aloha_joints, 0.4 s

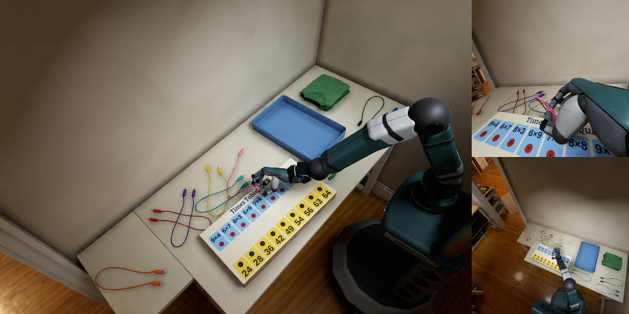R joints -36 21 121 -27 61, 539 390 131, 18 78 -61, 98 -15 10, 1, tips 19 36 106, 18 59 107, 6 45 62. Torso joints 486. Base. Camera 155 825 1098, 45 -41 -79, -75 -66 -8
[-0.623, 0.375, 2.104, -0.468, 1.062, 0.01, 0.019, 0.036, 0.106, 0.018, 0.059, 0.107, 0.006, 0.045, 0.062, 0.486, 0.000, 0.000, 0.000]

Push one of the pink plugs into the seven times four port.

[-0.633, 0.419, 2.121, -0.543, 1.158, 0.00, 0.020, 0.044, 0.101, 0.020, 0.052, 0.104, 0.006, 0.045, 0.062, 0.486, 0.000, 0.000, 0.000]
